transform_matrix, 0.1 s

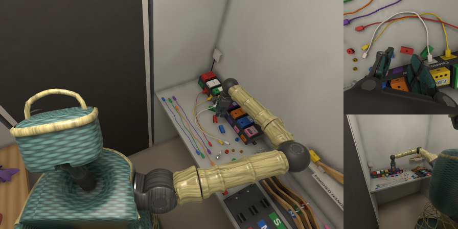R 626 -593 137, 1 0 -100, 99 -14 1, 46. Base. Camera -158 -211 1180, 58 -6 -81, -2 -100 6
matrix: 0.136 0.991 0.006 0.626 0.991 -0.136 -0.003 -0.593 -0.002 0.006 -1.000 0.137; gripper: 0.046
base: 0.000 0.000 0.000

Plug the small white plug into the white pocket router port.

matrix: 0.226 0.974 -0.007 0.584 0.974 -0.226 -0.002 -0.605 -0.003 -0.006 -1.000 0.135
